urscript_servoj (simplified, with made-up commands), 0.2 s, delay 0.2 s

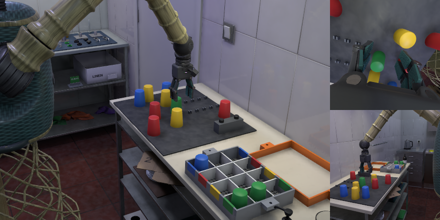R joints 133 -8 22 96 -18 -39 113, 744 40 124, 0 -1 -100, -98 -21 0, 67. Torso joints 688. Base. Camera 227 -1512 841, 25 87 -44, 96 -27 1
servoj([2.3176, -0.1402, 0.3846, 1.6749, -0.3129, -0.6756, 1.9715])
rq_move(103)
set_torso([0.688])
set_base([0.000, 0.000, 0.0000])

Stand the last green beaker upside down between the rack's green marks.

servoj([2.3071, -0.2116, 0.4232, 1.6212, -0.2825, -0.7014, 2.0178])
set_base([0.000, 0.000, 0.0001])
